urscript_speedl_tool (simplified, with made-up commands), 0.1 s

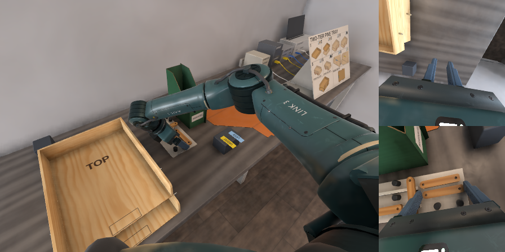R -47 478 466, 44 83 35, 62 0 -78, 101. L -532 315 212, 0 100 0, -80 0 -60, 26. Base. Head -23 42. Camera 499, 0 67 74, 100 0 0

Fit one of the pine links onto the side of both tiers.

right: speedl(in_tool([0.007, 0.002, -0.008, 0.06, 0.01, 0.03]), a=5)
right: rq_move(44)
left: speedl(in_tool([0.000, 0.000, 0.000, 0.00, 0.00, 0.00]), a=5)
left: rq_move(195)
set_base([0.000, 0.000, 0.00])
set_head([0.00, 0.00])
